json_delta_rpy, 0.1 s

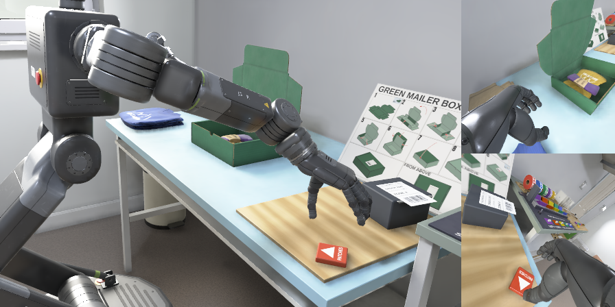R 331 -653 863, 9 -11 -99, 64 -76 14, 77, tips 15 1 125, 21 93 126, 4 93 125, -13 94 122, -28 95 107. L 490 310 920, -14 -41 -90, -95 33 0, 42, tips 15 -18 124, 21 -75 125, 4 -75 125, -12 -76 122, -28 -77 109. Base. Camera -265 -1150 1253, 53 78 -34, 84 -55 4

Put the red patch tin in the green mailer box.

{"right": {"position": {"x": 0.0, "y": -0.2, "z": -18.4}, "rotation": {"roll": 1.8, "pitch": 1.5, "yaw": -0.2}, "grip": 0.81}, "left": {"grip": 0.43}}
